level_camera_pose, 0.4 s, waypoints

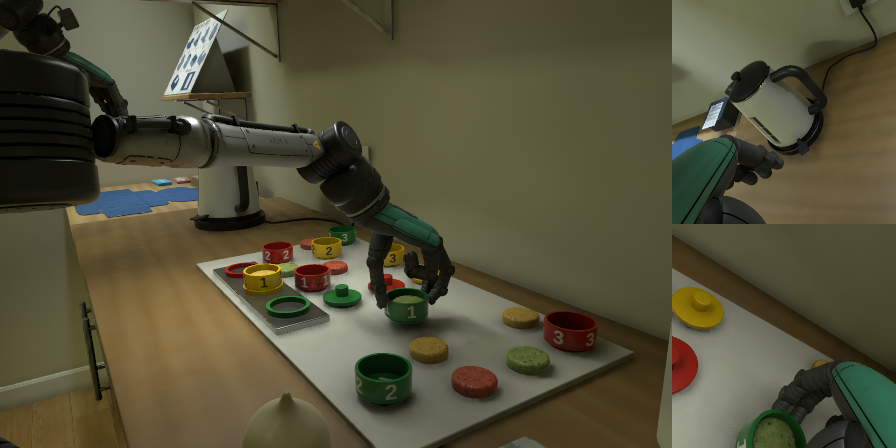R 85 257 630, 0 100 -1, 96 0 27, 49, tips 15 13 124, 25 77 125, 5 78 125, -10 40 61, -21 40 55. L -444 33 966, 0 100 0, -51 0 -86, 96, tips 15 12 123, 21 -106 124, 4 -106 125, -13 -107 122, -28 -104 102. Base. Camera 305, -1 24 97, 100 4 0
R521564408500600499596500527049t500500500i500500500m500500500r500500500l500500500 L389508491500600500449500414096t500500500i500500500m500500500r500500500l500500500 B500500500

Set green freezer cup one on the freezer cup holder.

R506556411500600499599500512034t504546485i497477495m500478493r500500497l500501497
